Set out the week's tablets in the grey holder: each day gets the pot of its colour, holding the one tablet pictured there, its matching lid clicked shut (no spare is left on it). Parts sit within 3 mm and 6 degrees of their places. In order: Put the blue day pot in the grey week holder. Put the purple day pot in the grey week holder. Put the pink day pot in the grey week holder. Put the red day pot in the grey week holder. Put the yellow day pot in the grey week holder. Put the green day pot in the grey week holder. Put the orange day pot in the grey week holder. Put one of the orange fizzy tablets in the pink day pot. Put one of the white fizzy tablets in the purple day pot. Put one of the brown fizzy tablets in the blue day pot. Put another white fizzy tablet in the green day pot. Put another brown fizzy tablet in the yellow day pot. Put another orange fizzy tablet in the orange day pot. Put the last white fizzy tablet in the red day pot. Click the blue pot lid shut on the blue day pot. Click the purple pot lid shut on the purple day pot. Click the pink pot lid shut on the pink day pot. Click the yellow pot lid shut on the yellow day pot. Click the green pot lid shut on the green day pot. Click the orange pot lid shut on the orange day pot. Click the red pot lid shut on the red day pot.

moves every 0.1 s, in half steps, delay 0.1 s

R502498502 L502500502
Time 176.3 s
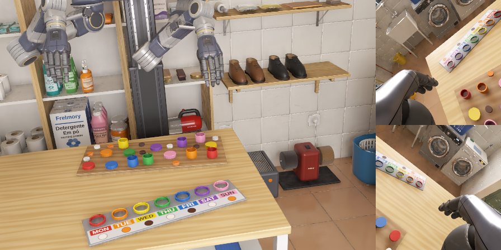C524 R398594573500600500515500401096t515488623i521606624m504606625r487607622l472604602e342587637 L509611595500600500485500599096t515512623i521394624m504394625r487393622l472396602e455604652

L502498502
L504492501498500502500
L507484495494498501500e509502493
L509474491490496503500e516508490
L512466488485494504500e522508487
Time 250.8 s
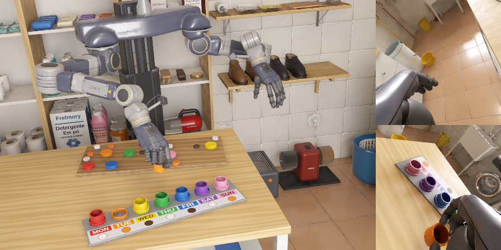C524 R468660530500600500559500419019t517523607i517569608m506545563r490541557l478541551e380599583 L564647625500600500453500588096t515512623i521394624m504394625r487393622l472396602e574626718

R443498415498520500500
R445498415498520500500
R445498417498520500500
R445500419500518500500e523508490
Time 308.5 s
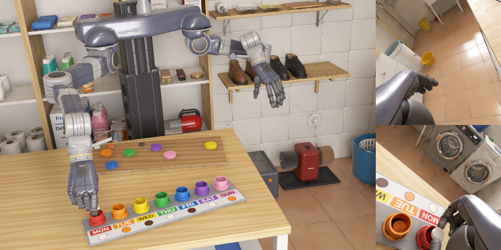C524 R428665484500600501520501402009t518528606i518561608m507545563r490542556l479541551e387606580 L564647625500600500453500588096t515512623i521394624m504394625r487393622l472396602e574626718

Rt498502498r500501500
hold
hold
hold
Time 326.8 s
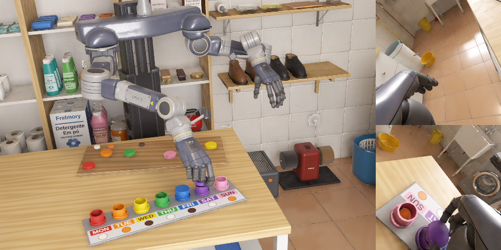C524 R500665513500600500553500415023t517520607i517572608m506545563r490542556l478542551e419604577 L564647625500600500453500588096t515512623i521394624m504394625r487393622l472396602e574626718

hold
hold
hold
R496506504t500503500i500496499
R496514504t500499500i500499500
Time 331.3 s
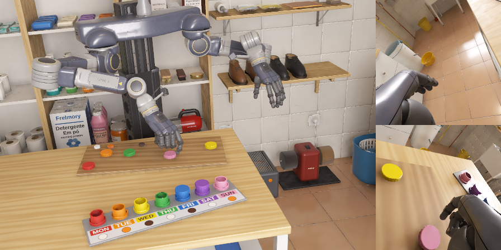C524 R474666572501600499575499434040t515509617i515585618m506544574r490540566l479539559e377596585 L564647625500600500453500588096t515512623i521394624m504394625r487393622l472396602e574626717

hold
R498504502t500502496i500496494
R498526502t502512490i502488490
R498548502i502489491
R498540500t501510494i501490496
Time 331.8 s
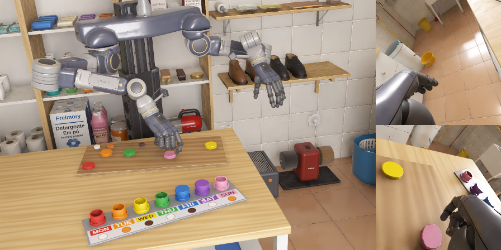C524 R474669572500600500575500434033t515513613i515579612m506544574r490540566l479539559e377597585 L564647625500600500453500588096t515512623i521394624m504394625r487393622l472396602e574626717

R498518500500500500500i500497499
Rt500498500i501495499r500500499
Rt500501500i501493498m500500497r500500497l500500498
R498500502t500503500i501491498l501500497
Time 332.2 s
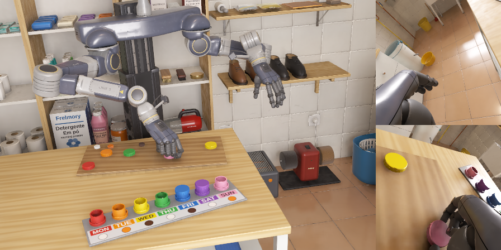C524 R474674572500600500575499434023t516520607i516573608m506544574r490540566l479539559e377602585 L564647625500600500453500588096t515512623i521394624m504394625r487393622l472396602e574626717

R498494502i501493498m500500497r500500497
R500480500t500506498i501493498m500500497r500500497l501501497e506476499
R505464494500502500500m500500497r500500497e508468499
R518454476500504500500m500500497r500500497l500500498e523470494
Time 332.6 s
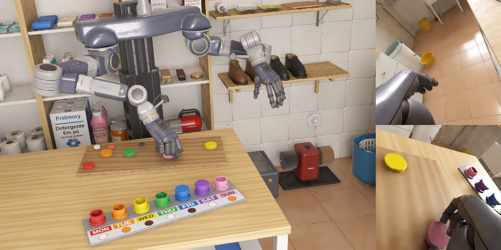C524 R474672572500600500575500434023t516519608i517570607m506544570r490540562l479539556e378599584 L564647625500600500453500588096t515512623i521394624m504394625r487393622l472396602e574626717

R536456455500506500500t500505498i501492498m500500497r500500497l500500498e533478487
R550468434500508500500e550486480
R557484425500508500500m500500497r500501498l500501498e560500477
R561492419500508500500e570510476
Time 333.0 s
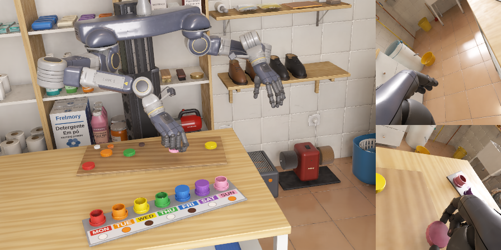C524 R481664563500600500572500430023t516519607i517571608m506544566r490540559l479540553e385594582 L564647625500600500453500588096t515512623i521394624m504394625r487393622l472396602e574626717

R561496419498508500500e574516479
R561498421498508498500m500501498r499501499l500501499e576520483
R559498421498508498500e577522487
R559498419498508500500e583522491
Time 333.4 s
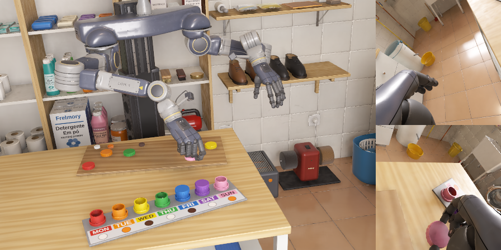C524 R495663545500600501568501426023t516519607i517571608m506544564r490541557l479541552e400597578 L564647625500600500453500588096t515512623i521394624m504394625r487393622l472396602e574626718

R559500419498508500500r500501499e591522496
R557500425498508498500
R550500432498508498500
R537506449498506500500
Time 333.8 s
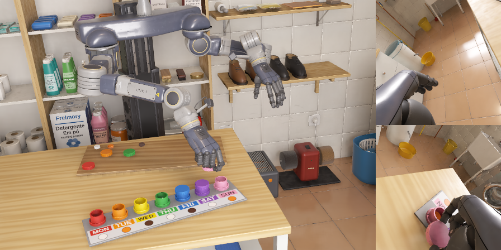C524 R508663527500600501563501422023t516519607i517571608m506545563r490542556l478542551e418602577 L564647625500600500453500588096t515512623i521394624m504394625r487393622l472396602e574626718

R523512468498504500500
R509510485
R500502496
R496498500
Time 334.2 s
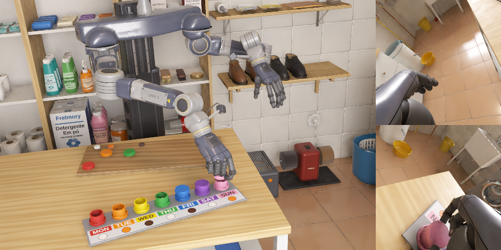C524 R515665519500600501561501420023t516519607i517571608m506545563r490542556l478542551e430606579 L565647625500600500453500588096t515512623i521394624m504394625r487393622l472396602e574626718

hold
hold
hold
R498506502t500502499i500496499
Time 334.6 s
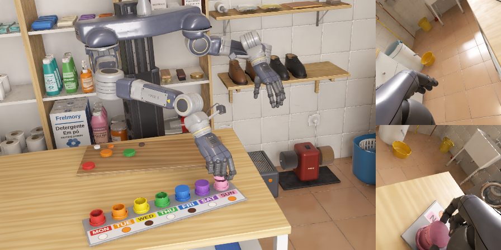C524 R514665519500600500561500420023t516519607i517571608m506545563r490542556l478542551e430606579 L564647625500600500453500588096t515512623i521394624m504394625r487393622l472396602e574626718

R498514502t499500500i500499500
R498516502t500498500i500501500
R498512502t500497500i500503500
R498502502t499496500i499504499
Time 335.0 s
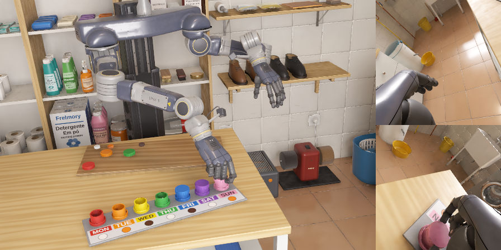C524 R514668519500600500561500420025t516518607i516572608m506545563r490542556l478542551e430607579 L564647625500600500453500588096t515512623i521394624m504394625r487393622l472396602e574626718

R498492502t499496501i499506499m500499503r500499502l500499501
R498482502498500498500t500499500m500499507r500497503l500499504
R500476498496500498500i500502500m500498507r500499506l500499503
R514480479492500495500m500500506r500500504l501499506e519494508
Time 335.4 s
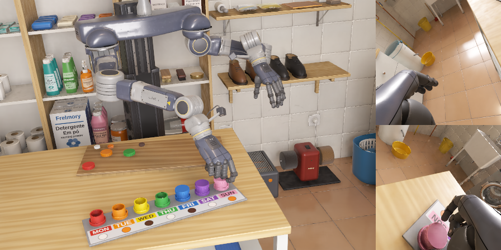C524 R515666519501600499561499420031t516515608i516578608m506544568r490540559l478540554e430607579 L564647625500600500453500588096t515512623i521394624m504394625r487393622l472396602e574626718

R525492466491500493500t500501499m500500505r500499503l501499504
R520508474493500493500r500500502l501499504
R509522489r500500502l500500502
R500528496r500500502
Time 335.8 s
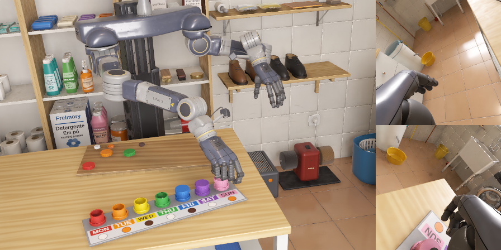C524 R519666513505600494560493421030t516516607i516578608m506543573r490540563l479539559e435608580 L565647625500600500453500588096t515512623i521394624m504394625r487393622l472396602e574626718

R496536502r500500502l500500501
R496536502
R496530498
R496500498
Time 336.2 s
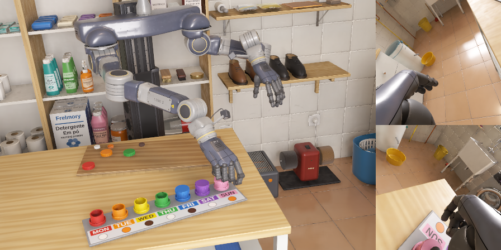C524 R519666513505600494560492421028t515518606i516578608m506543574r490540565l479539560e437609581 L564646626500600500453500588096t515512623i521394624m504394625r487393622l472396602e574626717

R496470498t502497501
R496466498
R496476504t500499500
R495490508t500501500
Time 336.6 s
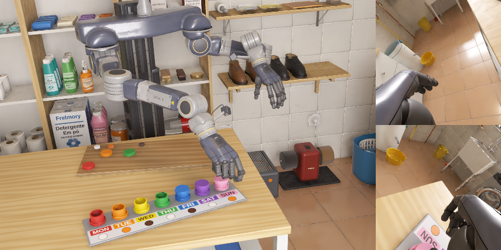C524 R519662512504600494560493421030t517515607i516578608m506543574r490540566l479539560e436607580 L565647624500600500453500588096t515512623i521394624m504394625r487393622l472396602e574626717

hold
hold
hold
hold
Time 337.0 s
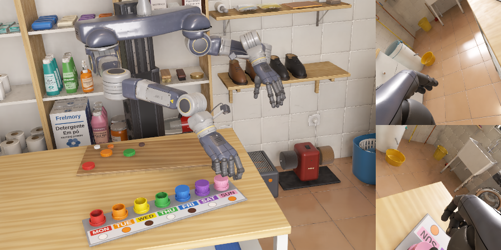C524 R519662513505600494560492421029t516516607i516578608m506543574r490540566l479539560e435607580 L565647625500600500453500588096t515512623i521394624m504394625r487393622l472396602e574626718

R494498522500496500500t499494508i499507510e488492495 Le500500496
R492498543500492500500t499493509e465484489
R488498563500488500500
R487498581500484500500t499497503
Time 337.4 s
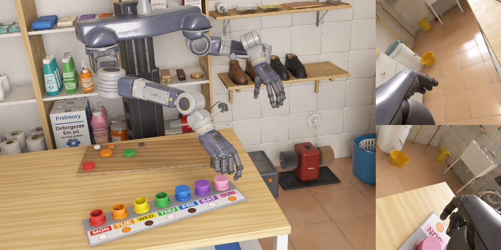C524 R519662519505600494564492423039t516510615i515585617m506543574r490540566l479539560e431605579 L564647625500600500453500588096t515512623i521394624m504394625r487393622l472396602e574626718

R486498595502482500500
R485498603504480502500e454482494
R484498607504480504500e462482497
R484500609504480504500e466484499
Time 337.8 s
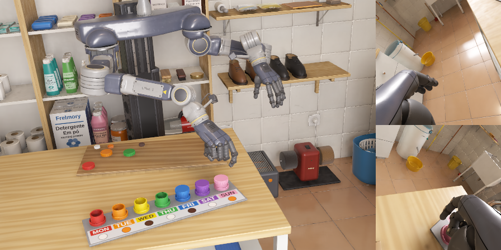C524 R516662539504600496574494433040t515509617i515585618m506543574r490540566l479539560e419601577 L564647625500600500453500588096t515512623i521394624m504394625r487393622l472396602e574626718

R484500607504480502500e474488500
R485500605504478502500e480490500
R486498607504478504500e486488501
R487500605504480504500e492488501
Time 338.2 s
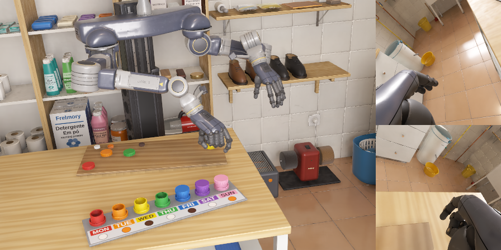C524 R513662563503600498583497445040t515509617i515585618m506543574r490540566l479539560e412598577 L564647625500600500453500588096t515512623i521394624m504394625r487393622l472396602e574626718

R485504597504482504500e498492502
R486510587502482504500
R491520561502486502500
R495526536502490500500
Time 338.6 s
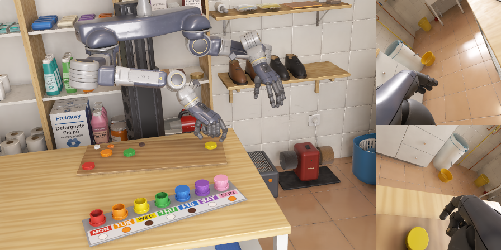C524 R510663583500600499590500457040t515509617i515585618m506543574r490540566l479539560e410596577 L565647625500600500453500588096t515512623i521394624m504394625r487393622l472396602e574626717

R497518516502494500500
hold
R498498502
hold
R498498502
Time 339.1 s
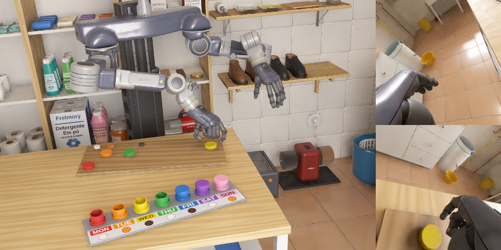C524 R510667586500600500592500460040t515509617i515585618m506543574r490540566l479539560e411598577 L564647625500600500453500588096t515512623i521394624m504394625r487393622l472396602e574626717

hold
R498514500t501507491i501492490
R498538500t502512490i502488490e508520499
R498544500t501511491i501489492e508522499
R498528500t501509497i501493498
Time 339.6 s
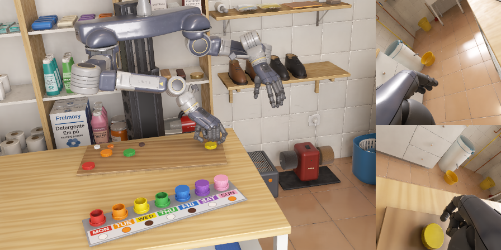C524 R510670586500600500592500460029t516516610i516577610m506543574r490540566l479539560e411600576 L564647625500600500453500588096t515512623i521394624m504394625r487393622l472396602e574626717

R498510500t500502499i500498499l500500499
Rt500503499i500496498m500500498r500501498l500500497
Rt501505499i501494498m500500497r500500497l501500497
R498496502m500500497r500500497
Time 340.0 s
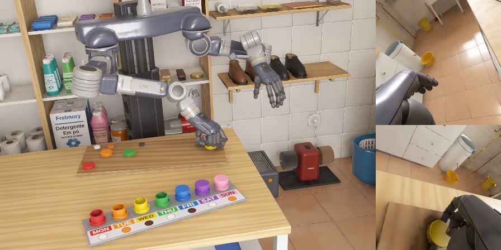C524 R510674585500600500592500460023t516520606i517573607m506543573r490540565l478539559e412602576 L564647625500600500453500588096t515512623i521394624m504394625r487393622l472396602e574626717

R496486500t501506499i501494499m500500497r500500497l501501498
R496474498t500507499i501494499m500500497r500500497l501501498
R491464489500504500500t500507498m500500497l500500498
R482458474498506500500i501493498m500500497r500500497l500500498
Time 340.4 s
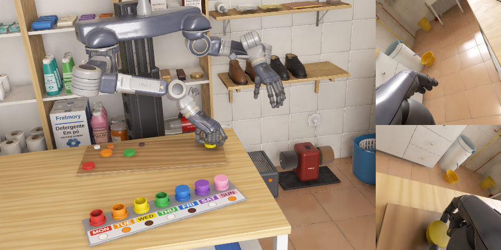C524 R510671585500600500592500460022t517520607i517572607m506543569r490540561l479540555e411601576 L565647625500600500453500588096t515512623i521394624m504394625r487393622l472396602e574626717

R470462455500508500500e464478503
R459472438500510500500m500500497r500501497l500501498e455482504
R453484423500510498500e451492506
R447494417500510500500e449500508
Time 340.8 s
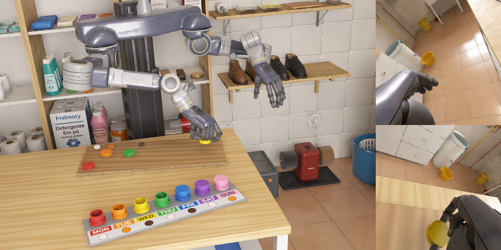C524 R504664576500600500589500454022t516521607i517572607m506543566r490540558l479540553e404596577 L564647625500600500453500588096t515512623i521394624m504394625r487393622l472396602e574626718

R446498413500512500500m500501498r500501499l500501499e455504508
R446498413500512500500e457510508
R446498413500512500500e465512507
R446500413500512500500m500501499r499501499l500500499e469512507
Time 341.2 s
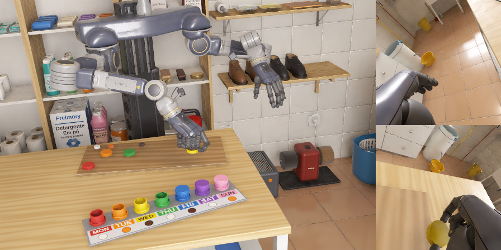C524 R493663557500600500585500447023t516521607i517572607m506544563r490542557l478541552e393597579 L564647625500600500453500588096t515512623i521394624m504394625r487393622l472396602e574626718

R446498413498512500500e477510506
R446498413498512500500e482518504
R446498413500512500500e488520503
R446500413500512500500e494516501
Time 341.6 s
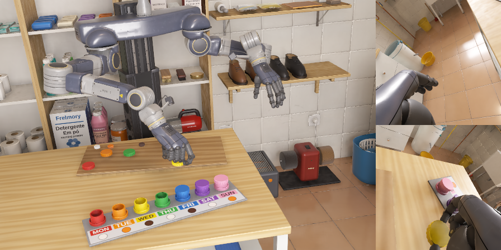C524 R481663537500600500580500440023t516521607i517572607m506545562r490542556l478542551e387599580 L564647625500600500453500588096t515512623i521394624m504394625r487393622l472396602e574626717

R448498413498512500500e502516498
R446498413498512500500e506520497
R447500415500510500500e515522493
R451498419500510500500e523518492
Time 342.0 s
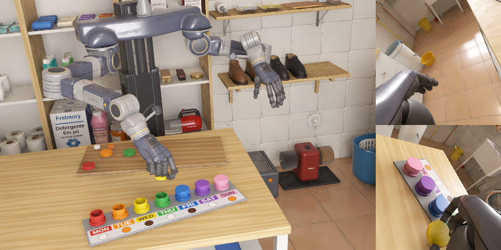C524 R470663518500600500574500433023t516521607i517572607m506545562r490542556l478542551e387603580 L564647625500600500453500588096t515512623i521394624m504394625r487393622l472396602e574626717

R454500428498510500500e525516492
R461500438498510500500
R470504453
R479510468500504502500
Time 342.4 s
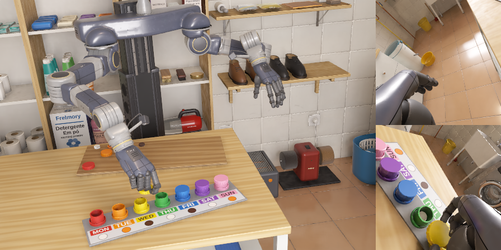C524 R460663501500600500569500427023t516521607i517572607m506545562r490542556l478542551e391607579 L564647625500600500453500588096t515512623i521394624m504394625r487393622l472396602e574625718

R486508481498504500500
R495504493
hold
hold
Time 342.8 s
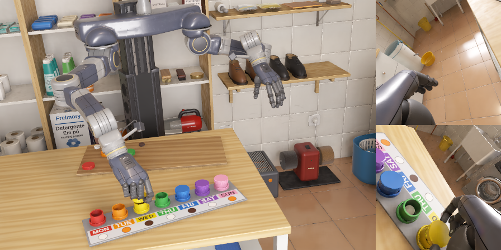C524 R457665496500600500567500426023t516521607i517572607m506545562r490542556l478542551e394609579 L564647625500600500453500588096t515512623i521394624m504394625r487393622l472396602e574626718

hold
hold
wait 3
R500504504t500503499i500496499
R500512504t500499500i500499500
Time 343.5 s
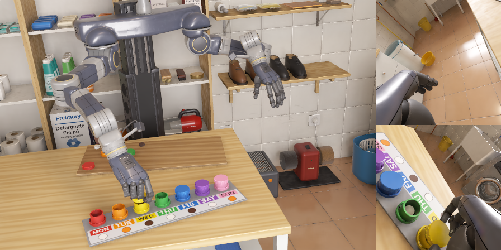C524 R457665496500600500567499426023t516521607i517572607m506545562r490542556l478542551e394609579 L564647625500600500453500588096t515512623i521394624m504394625r487393622l472396602e574626718

R500516504t500498500i500501500
R500512502t498497500i500503500
R500504502t499496500i500504500
R500494502i500504500
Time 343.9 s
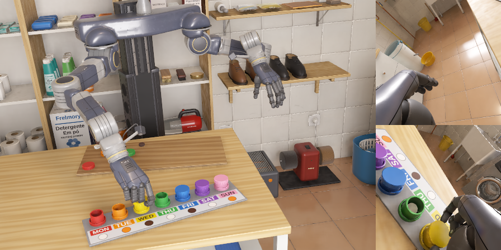C524 R457668496500600500567500426027t515518607i517575608m506545562r490542556l478542551e394610579 L564647625500600500453500588096t515512623i521394624m504394625r487393622l472396602e574626718

R500482502m500499505r500498503l500499501
R502476498m500499506r500498506l501498505
R518482481i499500500m500500506r500498506l501499504
R531492469m500500506r500500503l501499503
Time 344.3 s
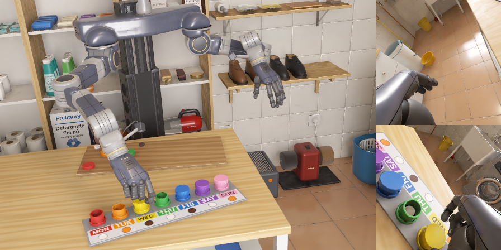C524 R458665495500600500567500426030t515516607i517578608m506544567r490540560l478540554e395609578 L564647625500600500453500588096t515512623i521394624m504394625r487393622l472396602e574626718

R526510476m500500505r500500502l500500502
R511522491m500499504r500500502
R500528500l500500502
R498536504t501500500r500500502
